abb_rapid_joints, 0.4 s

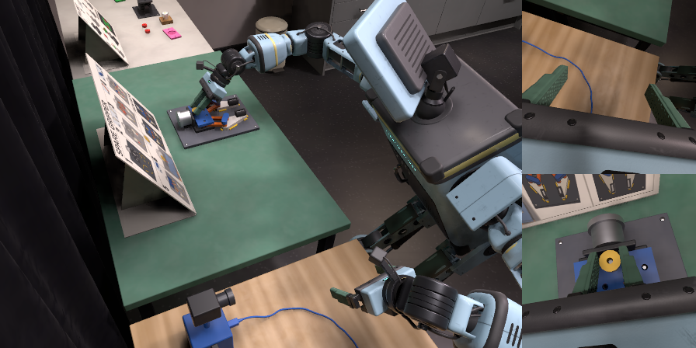R joints 135 71 -112 81 -83 38 -2, 659 -512 73, 69 13 -71, 18 -98 0, 29. L joints 69 88 -23 121 127 -70 136, 414 307 160, 18 -68 -71, -97 -26 0, 110. Torso joints 352. Base. Camera 740 711 938, -18 -69 -70, -97 24 1
T_ROB_R: MoveAbsJ [135.5,70.6,-112.0,81.1,-82.6,38.0,-1.7], vmax, fine, tool0;
T_ROB_R: g_MoveTo 28.9;
T_ROB_L: MoveAbsJ [68.5,87.9,-22.6,120.8,126.8,-70.4,136.1], vmax, fine, tool0;
T_ROB_L: g_MoveTo 110.0;
Set_torso [352.4];
Set_base [0.0,0.0,0.0];

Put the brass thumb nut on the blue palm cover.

T_ROB_R: MoveAbsJ [135.1,70.5,-112.2,81.1,-83.2,37.7,-1.5], vmax, fine, tool0;
T_ROB_R: g_MoveTo 19.4;
T_ROB_L: MoveAbsJ [68.6,87.8,-22.6,120.8,126.7,-70.5,136.1], vmax, fine, tool0;
Set_base [-0.1,0.1,0.0];
